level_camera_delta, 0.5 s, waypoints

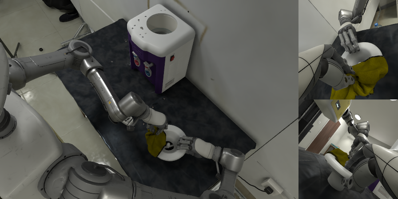R 161 1022 358, -63 72 28, -66 -69 29, 16, tips 16 34 134, 26 67 136, 7 66 136, -11 70 132. L 45 975 425, 0 100 0, -100 0 10, 3, tips 16 -37 135, 26 -53 135, 5 -60 136, -12 -52 131. Base. Camera 1088, 1 85 52, 100 -1 0

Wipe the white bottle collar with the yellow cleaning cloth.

R500500500500500500485t505534486i497479492m499488495r499495499 L453430545500500500497t505462482i493522489m501512493r500501500 B500500500
